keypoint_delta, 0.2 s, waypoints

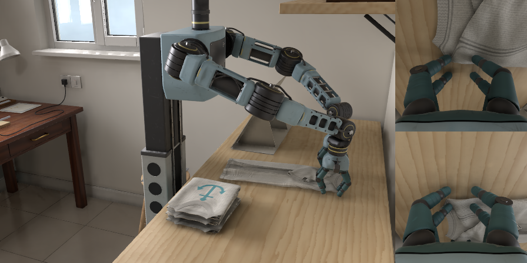R 443 644 1196, -4 100 1, -96 -4 29, 34, tips 19 -25 131, 19 25 131, -19 25 131, -19 -25 131. L 499 645 1372, -4 100 0, -96 -4 28, 35, tips 19 26 131, 19 -25 131, -19 -26 131, -19 26 131. Base. Camera 1483, -1 34 94, 100 2 0

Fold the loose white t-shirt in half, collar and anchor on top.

R500504500505500498496499501i500500500m500500500r500500500 L499504500496499502505500499t500500500i500500500m500501500r500500500 B500500500
